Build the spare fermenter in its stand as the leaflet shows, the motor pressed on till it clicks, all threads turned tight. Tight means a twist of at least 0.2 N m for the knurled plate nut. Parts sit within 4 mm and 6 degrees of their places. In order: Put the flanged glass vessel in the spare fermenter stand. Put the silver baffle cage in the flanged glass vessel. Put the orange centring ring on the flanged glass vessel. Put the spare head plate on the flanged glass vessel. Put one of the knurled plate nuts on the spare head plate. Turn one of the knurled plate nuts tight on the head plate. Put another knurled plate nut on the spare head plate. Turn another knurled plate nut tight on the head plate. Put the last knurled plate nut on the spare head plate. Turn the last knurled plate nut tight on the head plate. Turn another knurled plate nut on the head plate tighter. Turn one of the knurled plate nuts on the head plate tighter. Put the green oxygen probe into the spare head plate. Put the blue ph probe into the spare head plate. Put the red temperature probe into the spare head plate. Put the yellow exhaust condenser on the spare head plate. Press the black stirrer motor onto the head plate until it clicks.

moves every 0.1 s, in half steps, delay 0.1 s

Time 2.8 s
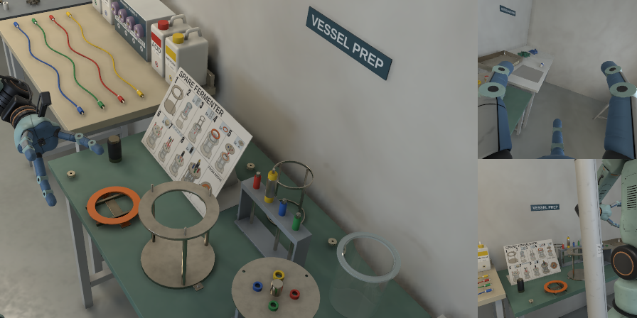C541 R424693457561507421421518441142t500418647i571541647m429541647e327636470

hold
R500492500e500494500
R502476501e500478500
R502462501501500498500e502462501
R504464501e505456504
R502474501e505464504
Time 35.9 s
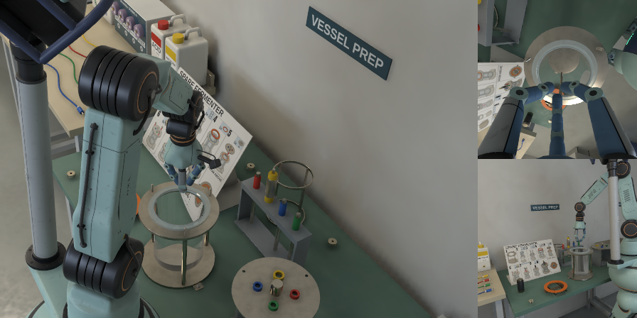C541 R484744507504600507413507452013t500486646i512507647m488507646e460628439

R576480543534508482500
R577492546534508480500
R579494547534508480500
R584496551527510482500
R589498554520512486500
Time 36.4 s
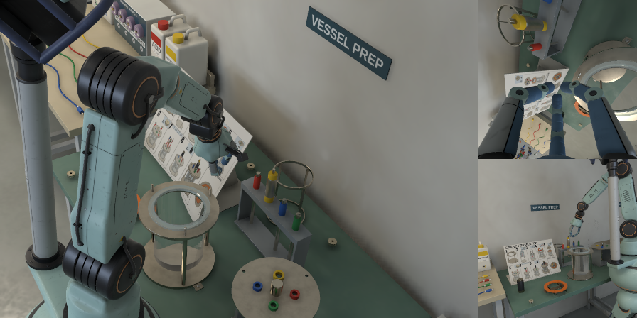C541 R505739521520591536412533465013t500486646i512507647m488507646e461628437

R592498558512512491500
R593498556506512496500
R593498556503512497500
R590496557502512501500
R590498557491512507500
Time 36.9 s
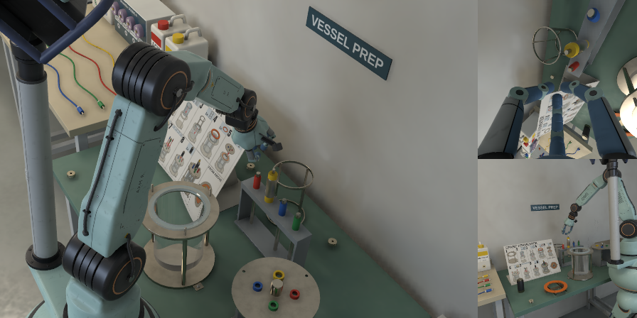C541 R530738537529587540411540477013t500486646i512507647m488507646e471633451

R590500557480510516500
R585508555474510521500
R574520549472508524500
R562538541470508526500
R550558532471506524500
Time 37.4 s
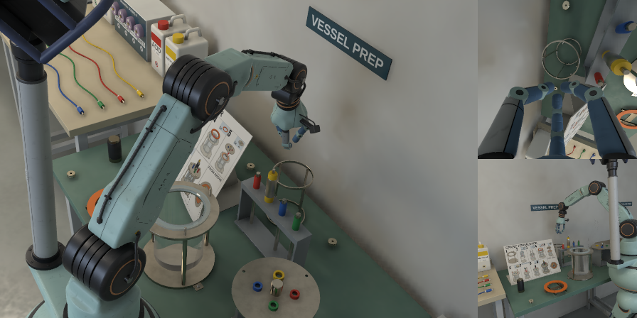C541 R552741551515597517404518480013t500486646i512507647m488507646e490650472

R534576525476506521500
R520588515479506518500
R511576506488502511500
R506552502
R500524500
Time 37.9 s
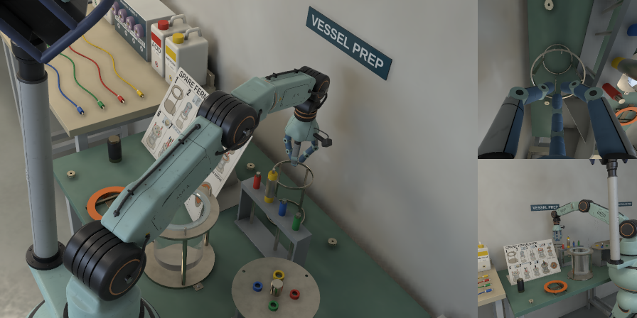C541 R559761555499600497402498482013t500486646i512507647m488507646e505680490

hold
hold
hold
hold
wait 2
R500514500500496500500
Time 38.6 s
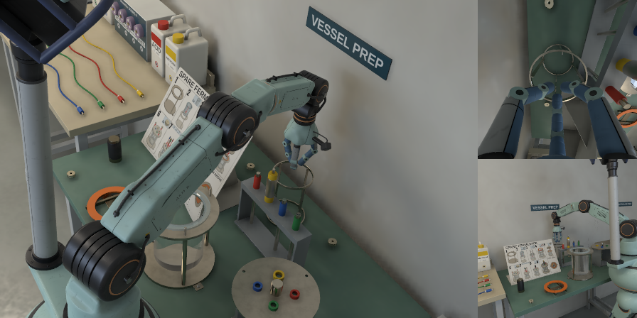C541 R558763555499600498402499482013t500486646i512507647m488507646e505681490

R498530499500490500500
R497542501500484500500
R497548501500482500500
R498554499500488500500
R498558499500494500500
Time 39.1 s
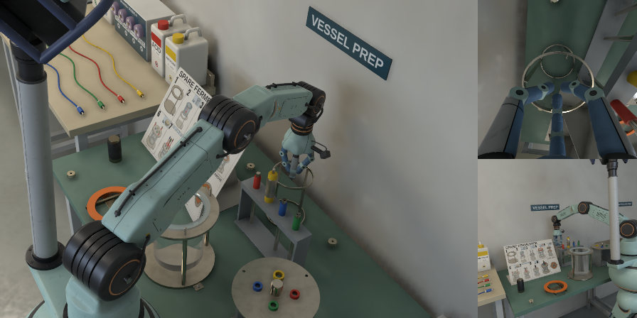C541 R558773555499600498404499470013t500486646i512507647m488507646e506684491

R500560500
R500558500
R500548500
R500538500
R500520500
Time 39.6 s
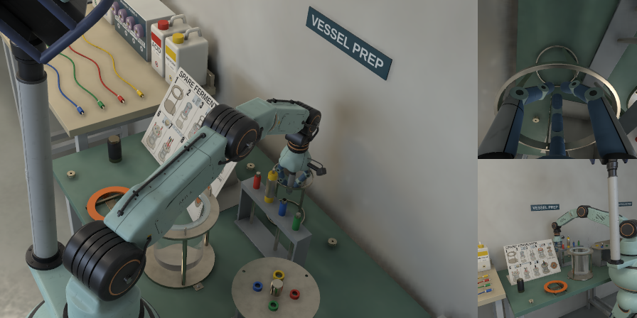C541 R557788555499600498405498469013t500486646i512507647m488507646e508691493

hold
hold
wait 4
Rt500493500i506503500m494504500
hold
Ri505503500
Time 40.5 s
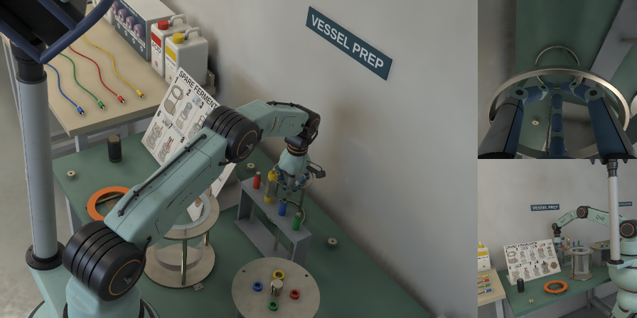C541 R557789555499600498405499469015t500484646i513508647m487507646e508692494

hold
hold
hold
R500480500
R500460500
R500440500
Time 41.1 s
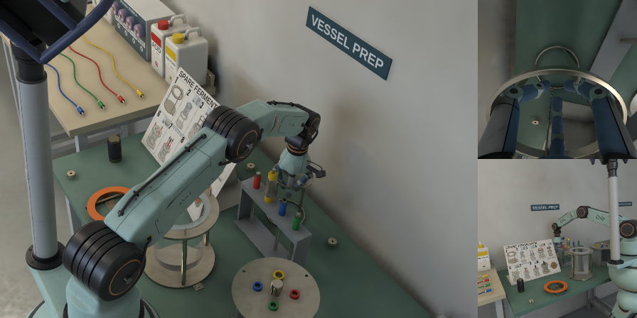C541 R558788555499600498405499469026t500479646i518510647m482510646e508692493

R500426500
R497410501
R496398501
R494394500
R492394499t500500501
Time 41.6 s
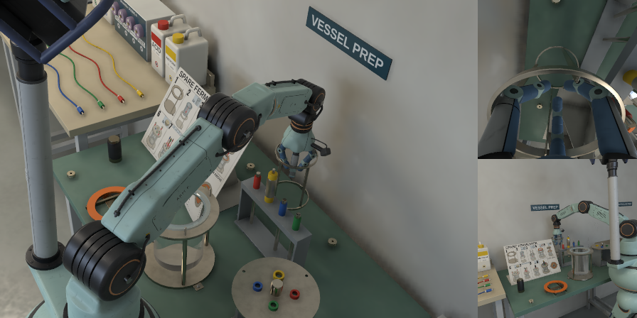C541 R557766555500600498405499469026t500479646i518510647m482510646e505681490

R487396500
R485398501
R480396502m499500501
R473398499
R460404499
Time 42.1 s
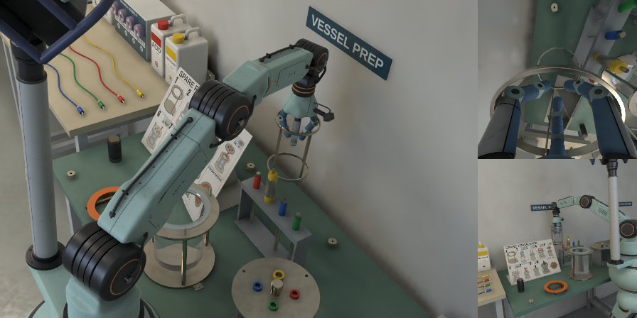C541 R554740555500600498405499469026t500479647i518510647m482511646e501672488

R448412499t500499499i501501500m499500500
R427432496
R410454490
R402478483
R400494476m499501500
